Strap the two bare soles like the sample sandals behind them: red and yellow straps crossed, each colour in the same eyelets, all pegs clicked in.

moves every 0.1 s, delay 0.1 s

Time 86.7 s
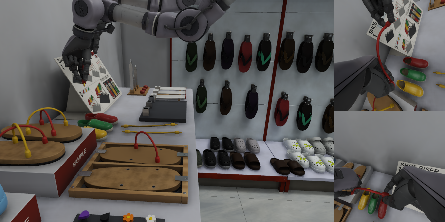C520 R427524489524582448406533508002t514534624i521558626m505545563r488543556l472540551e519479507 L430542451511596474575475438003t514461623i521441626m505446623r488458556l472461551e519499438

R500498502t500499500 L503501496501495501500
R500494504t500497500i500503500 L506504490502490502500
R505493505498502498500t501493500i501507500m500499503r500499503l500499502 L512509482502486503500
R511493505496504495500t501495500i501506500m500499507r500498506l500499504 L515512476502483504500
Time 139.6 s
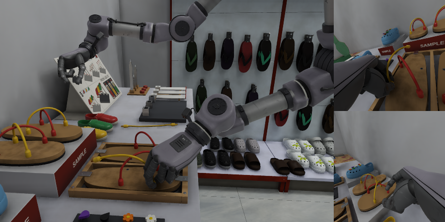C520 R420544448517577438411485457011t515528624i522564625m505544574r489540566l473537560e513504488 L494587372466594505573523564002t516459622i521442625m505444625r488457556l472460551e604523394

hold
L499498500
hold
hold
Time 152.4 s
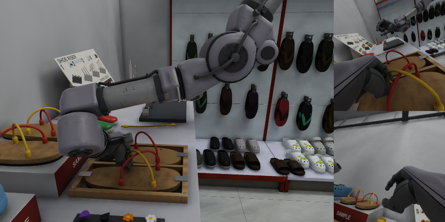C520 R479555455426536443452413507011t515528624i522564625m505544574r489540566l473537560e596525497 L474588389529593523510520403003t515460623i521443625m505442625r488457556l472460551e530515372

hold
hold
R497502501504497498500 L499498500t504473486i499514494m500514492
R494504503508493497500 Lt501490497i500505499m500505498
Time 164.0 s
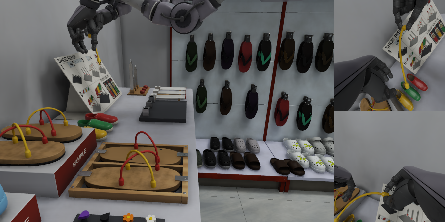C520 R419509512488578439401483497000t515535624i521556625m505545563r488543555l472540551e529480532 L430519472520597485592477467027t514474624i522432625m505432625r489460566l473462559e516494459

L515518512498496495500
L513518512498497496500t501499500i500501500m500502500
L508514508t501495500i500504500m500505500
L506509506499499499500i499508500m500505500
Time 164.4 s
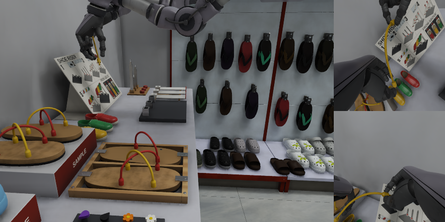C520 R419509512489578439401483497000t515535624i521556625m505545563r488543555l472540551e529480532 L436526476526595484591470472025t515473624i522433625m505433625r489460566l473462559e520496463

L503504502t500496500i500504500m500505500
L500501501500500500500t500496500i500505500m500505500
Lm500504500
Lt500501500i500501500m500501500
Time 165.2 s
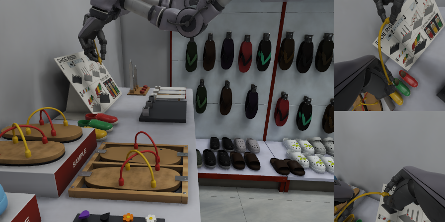C520 R419509512489578439401483497000t515535624i521556625m505545563r488543555l472540551e529480532 L437528477527595483591470473008t515465624i521442625m505442625r489460566l473462559e521497465

Lt500502500i500504500
Li500505500
Li500505500
Lt500492499i500503499m500504499r500500499
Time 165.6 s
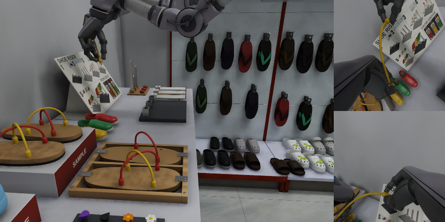C520 R419509512489578439401483497000t515535624i521556626m505545563r488543555l472540551e529480532 L437528477527595483591470473009t515468624i521446626m505441625r489460566l473462559e521497465

Lt501486496i500504497m500506497r500500497l500500497
Lt501487496i500504498m500507498
Lt501488496i500504498m500507497r500500497
Lt501486495i500505498m500509497r500500497l500500498
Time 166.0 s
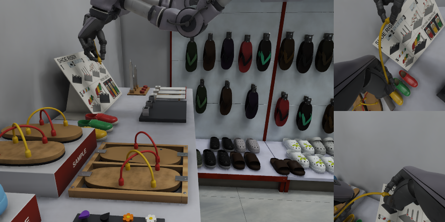C520 R419509512489578439401483497000t515535624i521556626m505545563r488543555l472540551e529480532 L437528477527595483591470473002t516463623i521450624m505442625r489460564l473462556e521497464

Lt502483494i499506498m500510496r500500497l500500498
Li500506498r500500497l500500498
Lt502482493i499506497m500511495r500499497l500499498
Lt501482493i499507497m500512495r500499497l500499498
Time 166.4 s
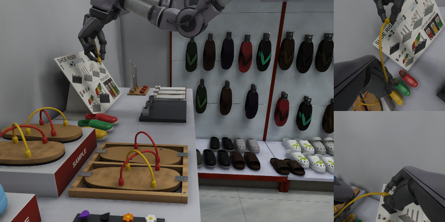C520 R419509512489578439401483497000t515535624i521556626m505545563r488543555l472540551e529480532 L437528477527595483591470473000t516462623i521451624m505442625r489460560l473462554e521497464

Li500506498
Lt501489496i500500499m500506497r500501501l500501501
Lt500502499i501489501m500497499r500501505l500501504
Lt499511501i502480503m500490500r500500507l500502505
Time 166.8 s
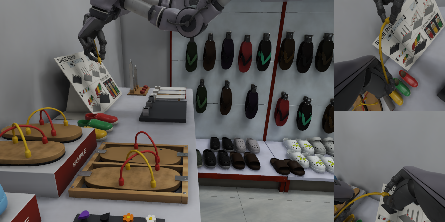C520 R419509512489578439401483497000t515535624i521556626m505545563r488543555l472540551e529480532 L437528477527595483591470473001t516462623i521451623m505442625r489460558l473462553e521497465

L500499499t499513501i502482502m500491500r500500506l500500505
Lt499510501m500493500r500500504
L499496498t500504500i500497500m500498500
L492483491
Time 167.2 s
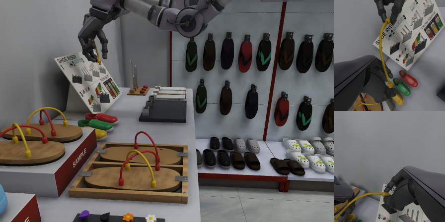C520 R419509512489578439401483497000t515535624i521556626m505545563r488543555l472540551e529480532 L437528477527595483591469473027t515474624i522432625m505432625r489460566l473462559e521497464

L484471484
L487477487i500501500
L496491495
hold
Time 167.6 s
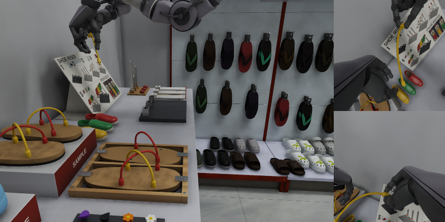C520 R419509512488578439401483497000t515535624i521556626m505545563r488543555l472540551e529480532 L432519472527595483591470473028t515475624i522432626m505432625r489460566l473462559e516492462

hold
hold
hold
hold
hold
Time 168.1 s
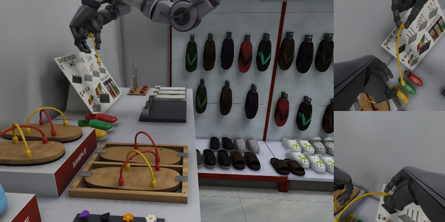C520 R419509512489578439401483497000t515535624i521556626m505545563r488543555l472540551e529480532 L433519472527595483591470473027t515475624i522432626m505432625r489460566l473462559e516492461

L503507504499501500500
L506515508498501501500
L508518510498501501500
L508517509498501501500t500499500i500503500m500502500
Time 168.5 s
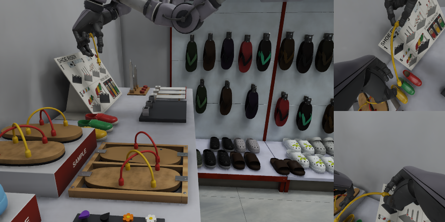C520 R419509512489578439401483497000t515535624i521556626m505545563r488543555l472540551e529480532 L435523474526595481591470472027t515475624i522432626m505432625r489460566l473462559e518494463

L506513507t500496500i499506500m500505500
L504509504t500492500i499506500m500505500
Lt500494500i499506499m500505500
Lm500505500
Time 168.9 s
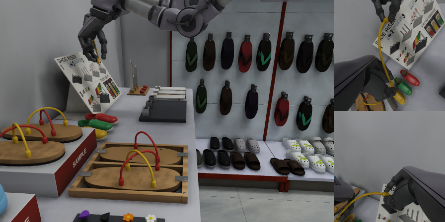C520 R419509512489578439401483497000t515535624i521556626m505545563r488543555l472540551e529480532 L437528477525595480591470472017t515469624i522438626m505437625r489460566l473462559e521497465

Lt500497500m500504500
Lt500499500m500501500
L500500500t501490497i500505499m500504498r500500498l500500499
Lt500499500i500501500m500503500r500501500l500501500
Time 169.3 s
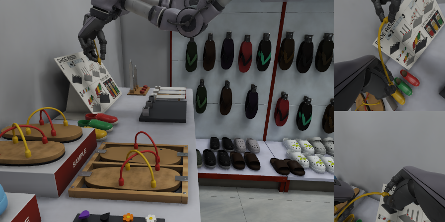C520 R419509512489578439401483497000t515535624i521556626m505545563r488543555l472540551e529480532 L437528477525595480591470472010t515466624i521441625m505441625r489460566l473462559e522497465

Lt500502501i500501501m500504501r500500501
Lt500494498i500502499m500503498r500499500
Lt502481493i499507497m500506496r500500497l500500498
Lt501484495i500505498m500504497r500500497
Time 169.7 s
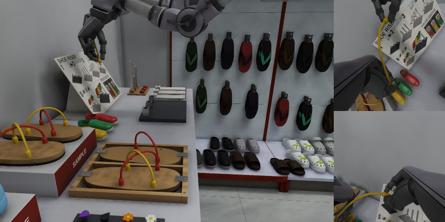C520 R419509512489578439401483497000t515535624i521556626m505545563r488543555l472540551e529480532 L437528477525595480591470472006t516464624i521443625m505444625r489460565l473463559e522497465

Lt501486495i500506498m500506497r500500497l500500497
Lt501486494i499508497m500507496r500500497
Lt501485494i499510497m500509496r500500497l500500498
Li499509497r500500497l500500498
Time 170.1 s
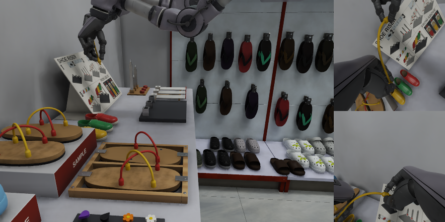C520 R419509512489578439401483497000t515535624i521556626m505545563r488543555l472540551e529480532 L437528477525595480591470472004t516462623i521443625m505443624r489460561l473463556e522497465

Lt501484494r500499497l500500498
hold
Rt504513496i499488496 Lr500499498l500499498
R500501500t501504499i499496499
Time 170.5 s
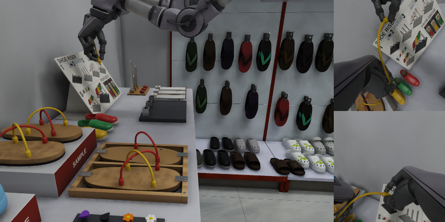C520 R419509512488578439401483497000t515535624i521556626m505545563r488543555l472540551e529480532 L437528477525595480591470472003t515462623i521444625m505443625r488459558l473463554e522497465

Rt500499500i500500499 L500499500
R500502500i500500499 L500498500r500499499l500499499
Rt500499500i500501500
R501499502 L504502496501496502500
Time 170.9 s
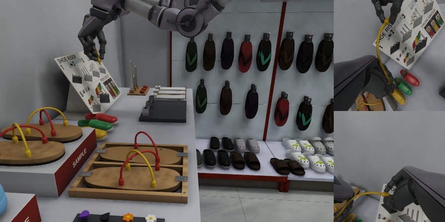C520 R419509512489578439401483497003t515533624i521558626m505545563r488543555l472540551e529480532 L437528477525595480591470472003t515462623i521444625m505443625r488458556l473461552e522497465

R502497504t500497500i500502500 L509506490501491503500
R505497505500498501500t501494500i501506499m500499503r500499503l500499502 L518514481502487504500l500499499
R507497506499497502500t501495500m500500506r500499505l501498505 L524519472502484506500
R509500506498496503500t500498500i500504500m500500506r500499505l501498506 L527523464501483506500
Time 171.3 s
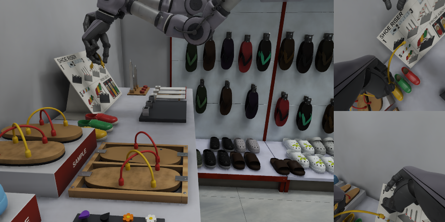C520 R421508514489578439402482495009t515529624i522562625m505544565r488542557l472540552e530481533 L442532471522596486596476486003t515462623i521444625m505443625r488458556l472461551e527503464

R511503506498495504500m500500506r500499506l500499505 L527523459501483506500t502482493i499509496m500509496r500499500l500499500
R510503505498494505500m500499505r500499505l500499503 L527523460501483506500t502481492i499510496m500510495
R510504504498494504500m500499504r500499504l500500502 L529524466502484506500
R510505504498494504500 L531525472503484506500t502480492m500511495
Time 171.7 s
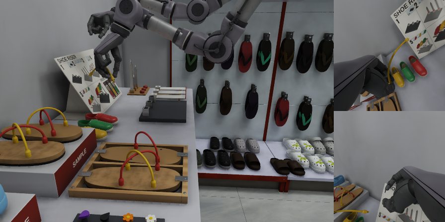C520 R425509516489576436404476489011t515528624i522565625m505544573r489540564l473538558e532487535 L454542455516599493598485510003t516462623i521444625m505443625r488457556l472460551e543517455

R511506503499494504500l500500501 L531524475504484506500
R510506503499494505500 L531525475504484506500i499511496
R510506502498494505500 L530525473503484505500t502483494i499509497m500509496
R510507502498495504500 L530525471503484505500
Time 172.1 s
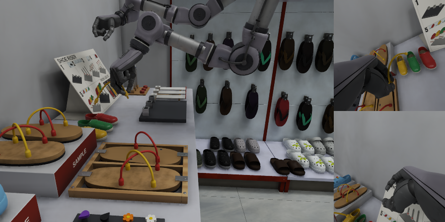C520 R430511517490574433407469481011t515528624i522565625m505543574r489540566l473538559e535491538 L467553444507600502594493533003t516461623i521443625m505443625r488457556l472460551e562525447

R510507502498495504500 L529525470503483506500
R510507502498494504500 L529526469502483506500m500510496
R509507502498494504500 L528526470502484506500
R509507502498494504500 L528527470503483506500
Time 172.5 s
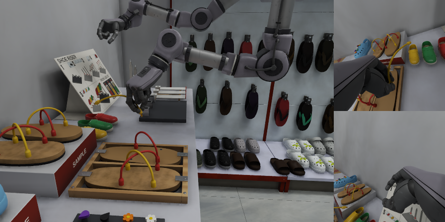C520 R434514518491571430411463474011t515528624i522565625m505543574r489540566l473538559e538495541 L480563431498600506583499555003t516461624i521443625m505443625r488457556l472460551e580528437

R510508502498494504500 L529529470503483506500
R509508501498495504500 L526529473502484506500
R508507502498495504500 L523528476502484506500
R507505502499495503500 L516523484502486505500
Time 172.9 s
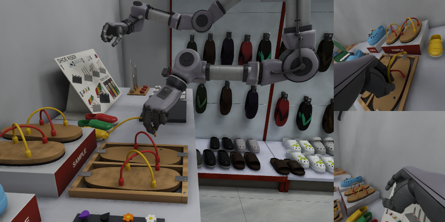C520 R438517518492569428416457468011t515528624i522565625m505543574r489540566l473538559e540497544 L491576419487599508567503574003t516462624i521443625m505444625r488457556l472460551e595527426

R505503501499496503500 L508516492502489504500
L502508497501493502500
L501503499
hold
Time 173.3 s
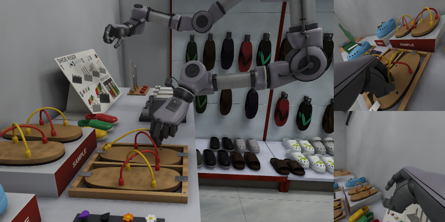C520 R440519519493567427419453465011t515528624i522565625m505543574r489540566l473538559e540497546 L494582415481598508556504583003t516462624i521443625m505444625r488457556l472460551e598526424

hold
hold
hold
hold
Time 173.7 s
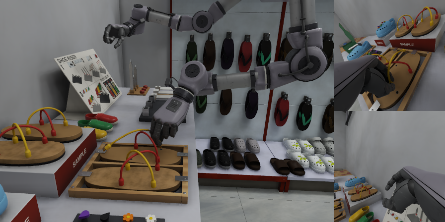C520 R440519519493568427419453465011t515528624i522565625m505543574r489540566l473538559e540497546 L494582415481598508556504583003t516462624i521443625m505444625r488457556l472460551e599526424

hold
hold
hold
hold
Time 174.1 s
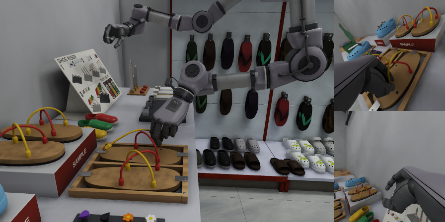C520 R440519519493568427419453465011t515528624i522565625m505543574r489540566l473538559e540497546 L494582415481598508556504583003t516462624i521443625m505444625r488457556l472460551e598526424

hold
hold
L502501503498500505500
L504502507496500510500
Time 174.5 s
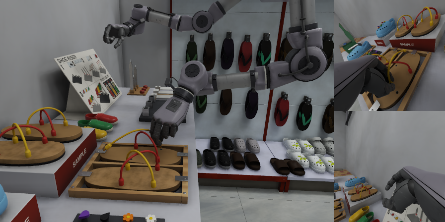C520 R440519519493568427419453465011t515528624i522565625m505543574r489540566l473538559e540497546 L494582415480598508556505583003t516462624i521443625m505444625r488457556l472460551e598526424

L507503509495500511500t501481492i499511496m500511495
L505503508495501511500
L503504505497501507500t501482493i499510496m500510495
L501505502
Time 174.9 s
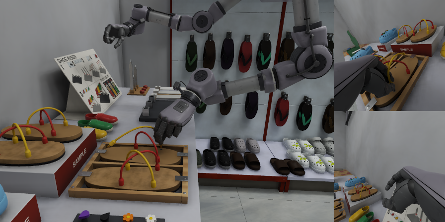C520 R440519519493568427419453465011t515528624i522565625m505543574r489540566l473538559e540497546 L496583418465594501555519582003t516462624i521444625m505444625r488457556l472460551e604525428

L500505500
L500505499
L500505500
L500504500t502481492i499511496m500511495
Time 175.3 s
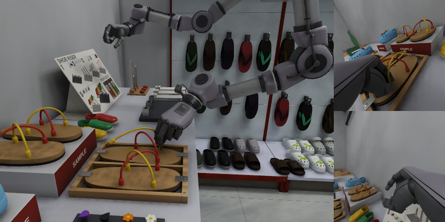C520 R440519519493568427419453465011t515528624i522565625m505543574r489540566l473538559e540497546 L496585418465593501554520582003t516462624i521444625m505444625r488457556l472460551e605524428

L501504500t502479492
Lt502477490i499513495m500512494
Lt502474488i499514494m500514493
hold
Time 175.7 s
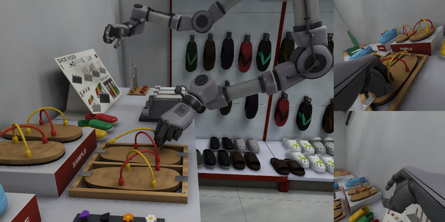C520 R440519519493567427419453465011t515528624i522565625m505543574r489540566l473538559e540497546 L496585418464593501554520581003t516461624i521443625m505444625r488457556l472460551e604524428

hold
hold
hold
L501503501t503471486i499516493m500516492
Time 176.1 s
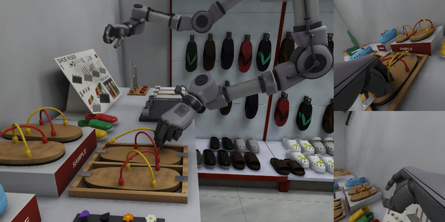C520 R440519519493567427419453465011t515528624i522565625m505543574r489540566l473538559e540497546 L496585418464593501554520581002t516461623i521444625m505444625r488457556l472460551e604524428

L502504501t503470485i499517493m500516491
L503506501m500517491
L503509501
L504510501
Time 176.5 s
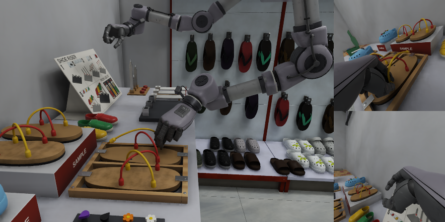C520 R440519518493567427419453465011t515528624i522565625m505543574r489540566l473538559e540497546 L496586419464593501554520581002t516461623i521443625m505443625r488457556l472460551e604524428

L505512501
L506514501501499498500
L505513501
L505511501
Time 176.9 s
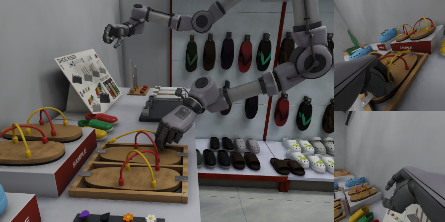C520 R440519518493567427419453465011t515528624i522565625m505543574r489540566l473538559e540497546 L496588419464593500554521582002t516460623i521443625m505443626r488457556l472460551e604524428

hold
hold
hold
hold
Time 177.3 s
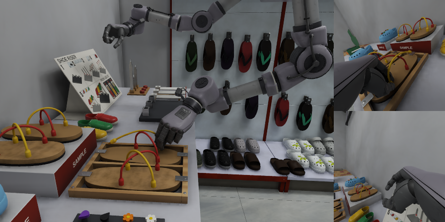C520 R439519518493567426419453465011t515528624i522565625m505543574r489540566l473538559e540497546 L496588419464593500554521582002t516460623i521443625m505443626r488457556l472460551e604524428

L503505501
L501499500500500499500
L499497500
L498496500
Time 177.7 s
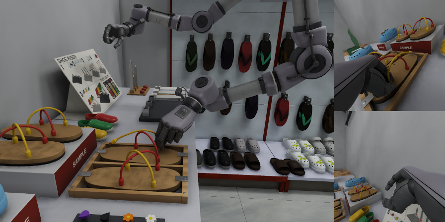C520 R440519519493568427419453465011t515528624i522565625m505543574r489540566l473538559e540497546 L496587419464593500554520582002t516461623i521444625m505443626r488457556l472460551e604525428

L498496499
hold
hold
hold
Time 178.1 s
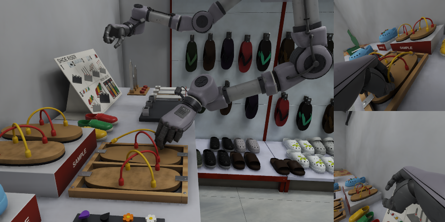C520 R440519519493568427419453465011t515528624i522565625m505543574r489540566l473538559e540497546 L496587419465594500554520582002t516461623i521444625m505444626r488457556l472460551e604525428

hold
L498496500
L498495499
hold
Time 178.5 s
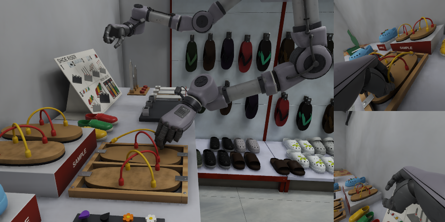C520 R440519519493568427419453465011t515528624i522565625m505543574r489540566l473538559e540497546 L496587419465594500554520582002t516461623i521444625m505444626r488457556l472460551e604525428

hold
Lt504469485i499517493
hold
hold
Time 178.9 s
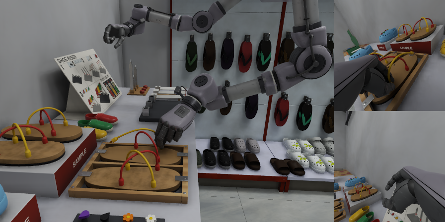C520 R440519519493568427419453465011t515528624i522565625m505543574r489540566l473538559e540497546 L496586419465594501554520582002t515461624i521445625m505444626r488457556l472460551e604525428

hold
Lt504467484i499517492m500518490
hold
hold
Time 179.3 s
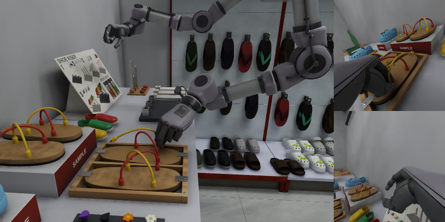C520 R440519519493568427419453465011t515528624i522565625m505543574r489540566l473538559e540497546 L496586419465594501554520582002t515462624i521446625m505444626r488457556l472460551e604525428

hold
hold
hold
hold
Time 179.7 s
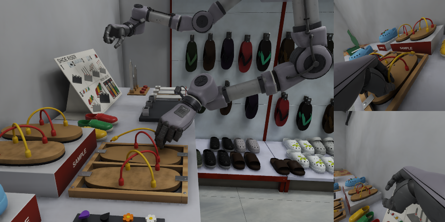C520 R440519519493568427419453465011t515528624i522565625m505543574r489540566l473538559e540497546 L496586419465594501554520582001t515461624i521446625m505444626r488457556l472460551e604525428

hold
hold
hold
hold
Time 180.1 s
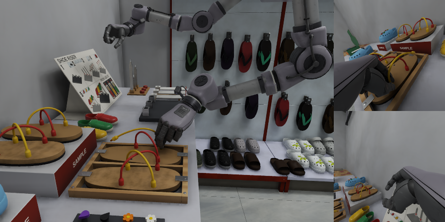C520 R440519519493568427419453465011t515528624i522565625m505543574r489540566l473538559e540497546 L496586419465594501554520582001t515461624i521446625m505444626r488457556l472460551e604525428

L499497500m500518490
Lt503477489i499510495m500511493r500501502l500501502
Lt501497498i500497499m500498498r500503506l501502505
L499495500t500511500i501488500m500489499r500501507l500501506
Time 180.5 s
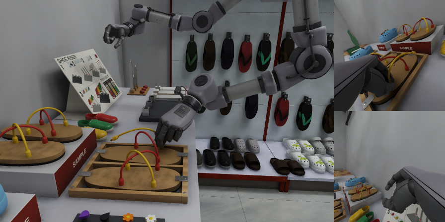C520 R440519519493568427419453465011t515528624i522565625m505543574r489540566l473538559e540497546 L496586419465594500554520582002t515462624i521445625m505444626r488458557l472460552e604525428

L502489497t500514501i501486501m500488500r500501506l501502506
L506485494r500501505l500501504
L499474493497506501500t499505500i500497500m500497500r500501503
L489465494493512502500
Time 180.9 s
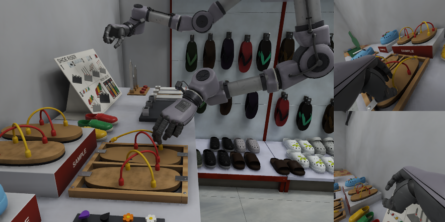C520 R440519519493568427419453465011t515528624i522565625m505543574r489540566l473538559e540497546 L497580417464593500555521581028t515474625i522431626m505432625r489460566l473462559e606524427

L481462496490517503500
L477464498488520504500
L475464499487522504500
L473465499487522504500
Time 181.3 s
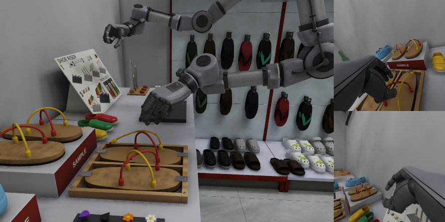C520 R440519519493568427419453465011t515528624i522565625m505543574r489540566l473538559e540497546 L488564416459591496573535559027t515474624i522432625m505432625r489460566l473462559e606523420

L472467499488521504500
L472467500488522505500
L472467500487522505500
L471468500487522505500
